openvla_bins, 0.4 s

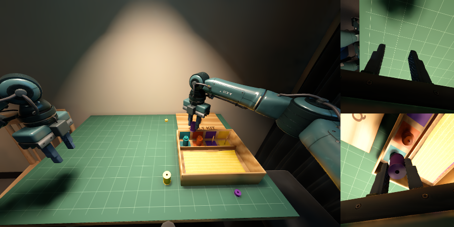R 112 54 544, 0 86 52, 70 37 -61, 29. L -340 123 364, 0 86 51, -3 -51 86, 44. Base. Head -1 31. Camera 1259, 0 -86 -52

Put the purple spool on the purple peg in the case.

177 129 126 128 108 115 58 128 128 128 128 128 128 103 128 128 128 128 128
